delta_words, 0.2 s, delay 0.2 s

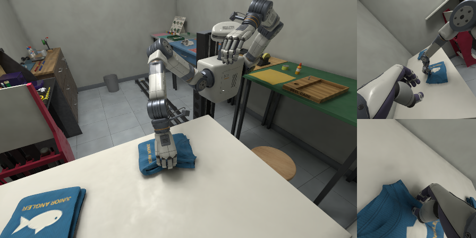R -55 541 463, -3 99 12, 25 12 -96, 2, tips 16 42 122, 20 59 126, 4 58 125, -13 54 122, -28 54 109. L 193 218 699, -18 97 -18, 74 25 63, 22, tips 15 -28 124, 21 -66 125, 4 -65 125, -13 -67 121, -28 -68 109. Base. Camera 1362, -3 58 81, 100 5 0

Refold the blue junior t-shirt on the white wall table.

R left 1 up 6 away 2 tipaway 1 close 2t501517493i500484494m500492497r500499499l500500500 L left 1 open 1t500501500i500499500m500500500r500500500l500501500 B500500500
